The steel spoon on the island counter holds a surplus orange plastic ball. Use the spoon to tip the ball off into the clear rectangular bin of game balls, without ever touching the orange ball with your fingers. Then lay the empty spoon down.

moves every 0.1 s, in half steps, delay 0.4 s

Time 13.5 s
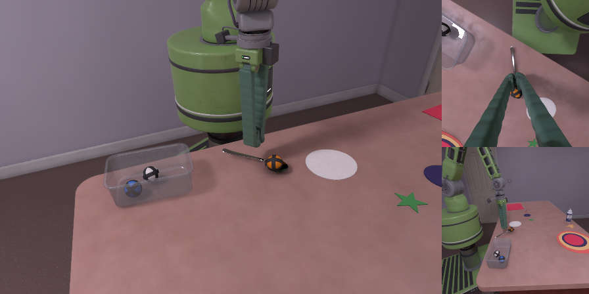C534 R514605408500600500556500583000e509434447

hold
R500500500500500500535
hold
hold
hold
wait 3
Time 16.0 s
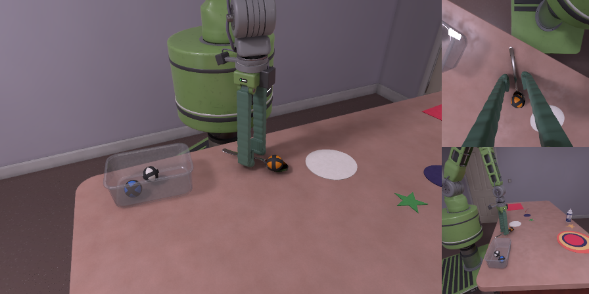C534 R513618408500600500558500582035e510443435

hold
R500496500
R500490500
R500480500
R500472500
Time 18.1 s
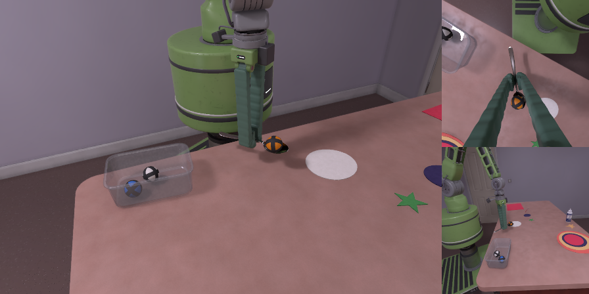C534 R512604407500600500558500582006e507434447

R413472479500482502500
R400476477500480502500
R396482473500478502500
R394490474501478504500
R394496474499478504500
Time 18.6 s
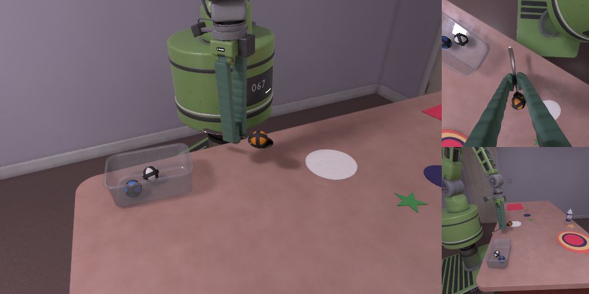C534 R498598404501600500552499585006e498431452

R394500474499478504500
R394502474499478504500
R398502475501478504500
R402502475501480504500
R416502479501484504500
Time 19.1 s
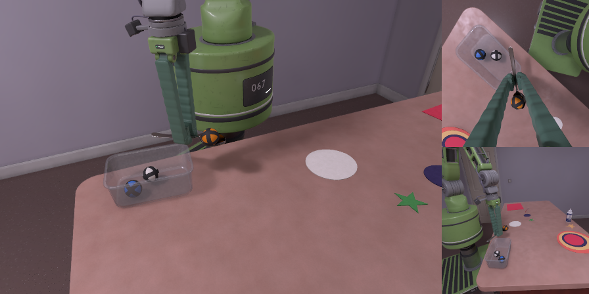C534 R469594397502600500533499594006e484434450

R433502485498490502500
R456502488498496502500
R473502493
R487500496
hold
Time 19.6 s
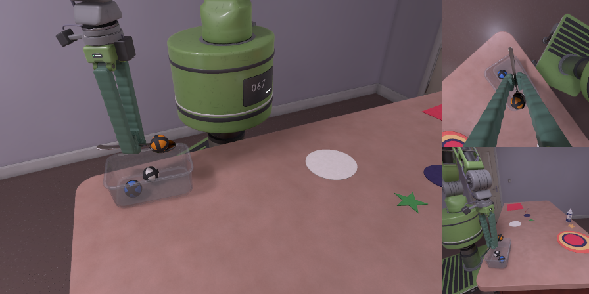C534 R443595391501600501516499599006e472439446

hold
hold
hold
R500496502501500504500
R500494502501500510500
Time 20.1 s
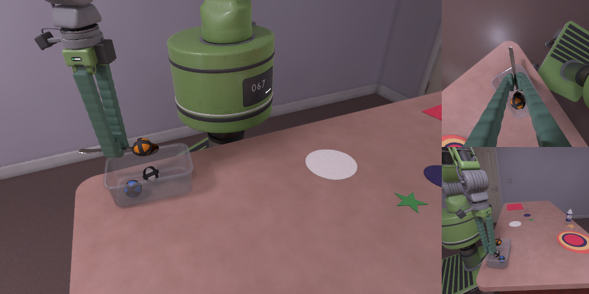C534 R438595390500600500515500599006e470440445

R503492504503500520500
R504492503506500527500
R506498503506500529500
R506504503504500532500
R506508503504500532500
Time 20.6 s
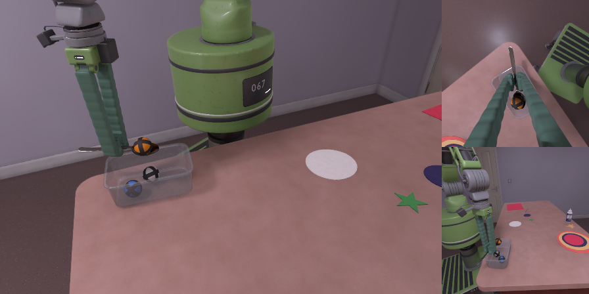C534 R438594390495600501515500599006e474439446

R508510501504500530500
R508512501504500530500
R508512499504500530500
R510506499504500530500
R512502498504500532500
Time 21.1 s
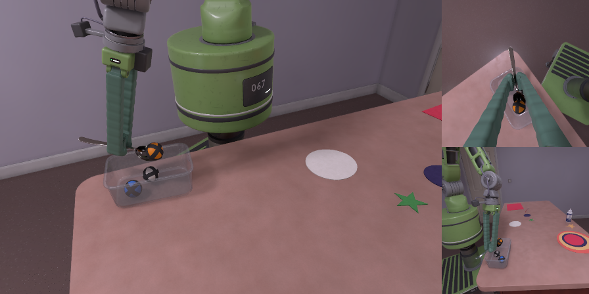C534 R440595391466594505515500599006e485440440

R512496498504500532500
R516488498504500530500
R516484498504502530500
R514482498504502528500
R512488496505500522500
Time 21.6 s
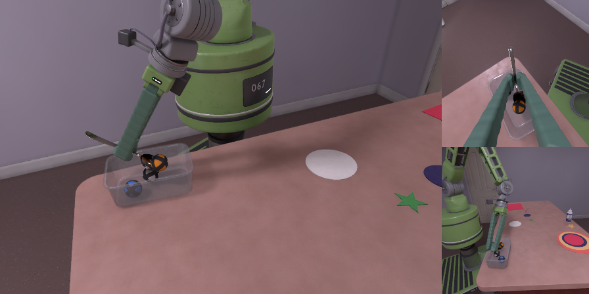C534 R443596391440580509515500599006e497447429

R508492499504500514500
R504496499501500506500
hold
hold
hold
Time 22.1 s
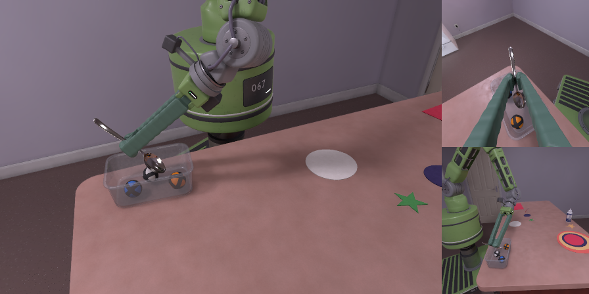C534 R446593390423563512515500599006e507454422

hold
hold
hold
hold
hold
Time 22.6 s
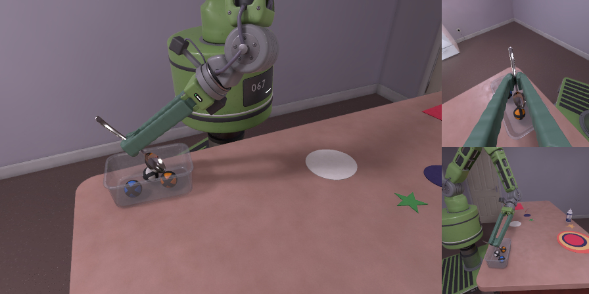C534 R447592390422562512515500599006e508455422

hold
hold
hold
hold
hold
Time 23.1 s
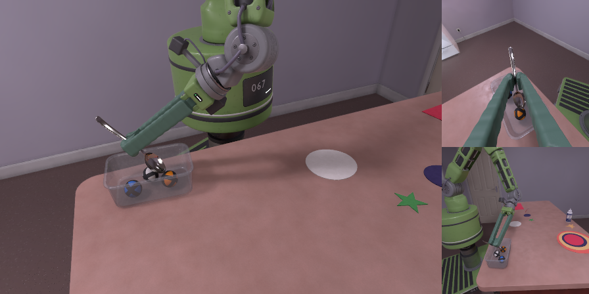C534 R447592390422562512515500599006e508455422

hold
R500498500
R498490500
R498480500499500496500
R496472497498500486500
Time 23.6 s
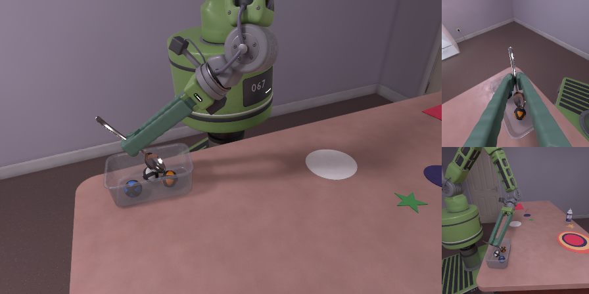C534 R447592390422562512515500599006e508455422

R493468493497500474500
R492472487496502468500
R495478478496502466500
R504488469495500464500
R510498466493500465500
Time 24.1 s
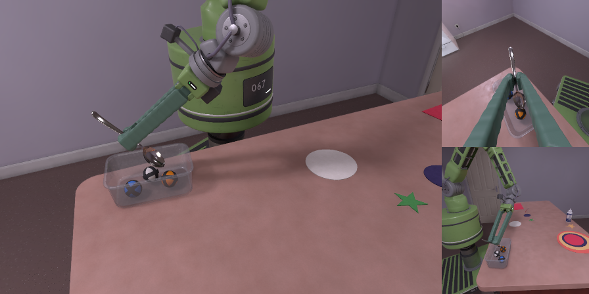C534 R446587389429570511515500599006e503446430

R511506462493500465500
R515512460495500464500
R519518457495498464500
R520524455493498465500
R523528457493500465500
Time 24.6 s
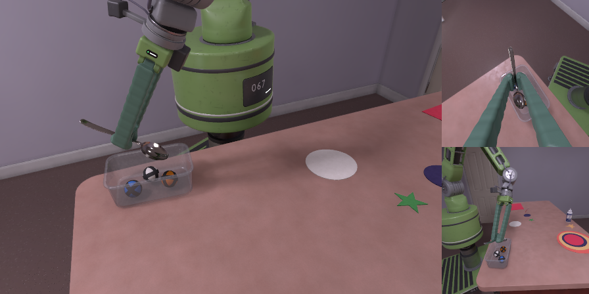C534 R447584381456590507516500599006e492439439

R526534456493500465500
R530540450494500469500
R533544445495500474500
R534550449496500486500
R531554458
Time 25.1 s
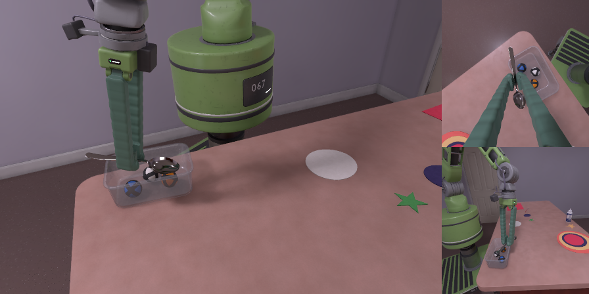C534 R453591369488599503515499599006e483444435

R524562469
R513568478
R505562489498500498500
R503548496
R502532502
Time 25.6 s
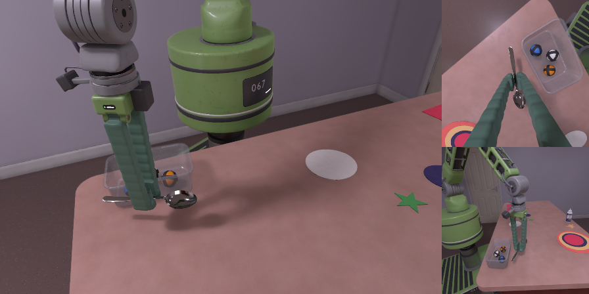C534 R461606356499600501515499599006e480457422

R500520502
R500510500
hold
R500500500
hold
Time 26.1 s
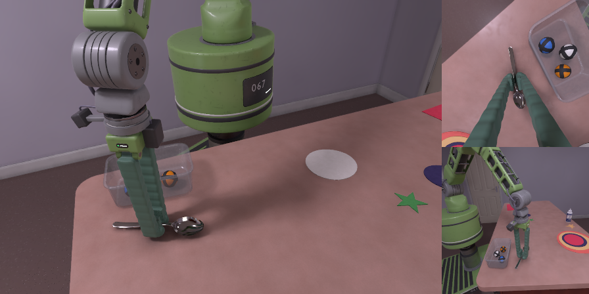C534 R462618355500600500515500599006e479464417

R500500500500500500529
hold
hold
hold
hold
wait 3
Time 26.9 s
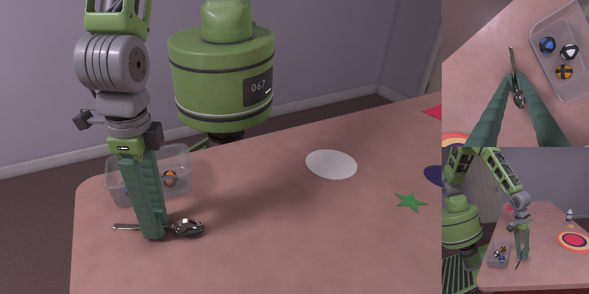C534 R462618354500600500515500599010e479464417

R500498500
R500484500
R500466500
R500436500
R500412500
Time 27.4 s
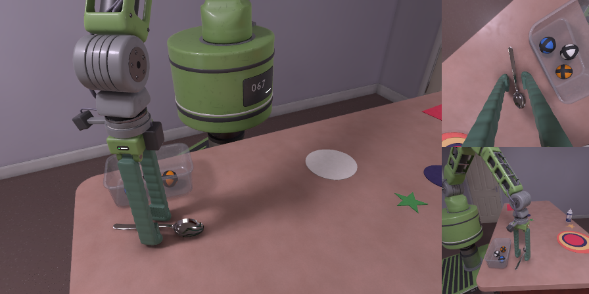C534 R462618354500600500515500599035e479464417

R500402500
R500406500
R500428500
R500456500
R500482500
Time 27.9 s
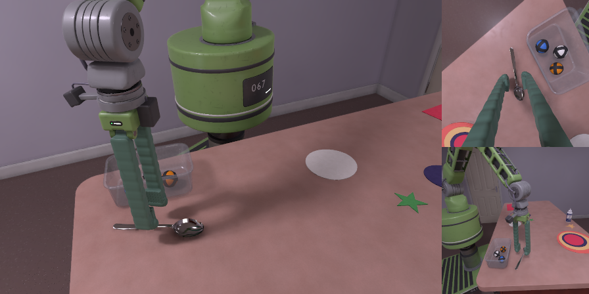C534 R462602354500600499515501599035e481454425

R500496500
R500500500
hold
hold
hold
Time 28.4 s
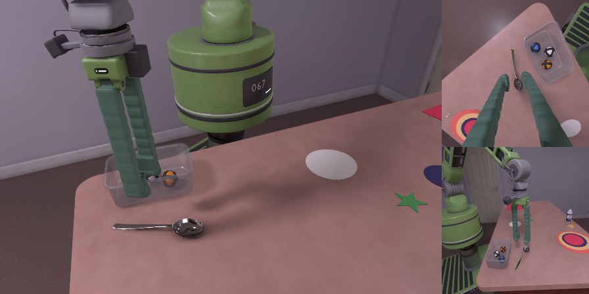C534 R462588355500600500515500599035e482449430

hold
hold
hold
hold
hold
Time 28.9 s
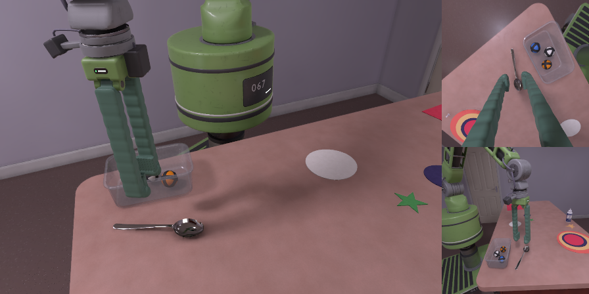C534 R462588355500600500515500599035e482449430

hold
hold
hold
hold
hold
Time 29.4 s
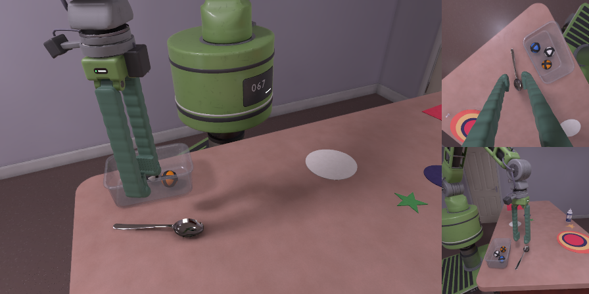C534 R462588354500600500515500599035e482449430

done
